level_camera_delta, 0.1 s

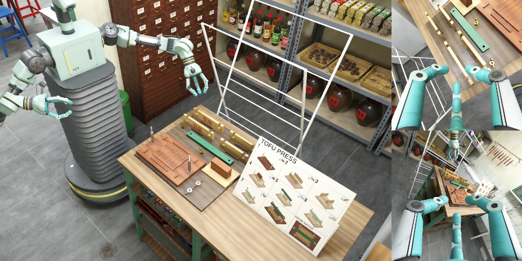R -574 975 1172, 96 22 17, 21 -20 -96, 39, tips 0 -28 146, 24 14 147, -24 14 147. L 27 1049 1376, 34 79 -52, -79 -5 -61, 38, tips 0 28 147, 23 -13 147, -23 -13 146. Base. Camera 1243, 0 69 72, 100 -1 0

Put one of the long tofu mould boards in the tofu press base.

R500500500500500500501t500500500i501500500m499500500 L516552480507489500502t500501500i501499500m499499500
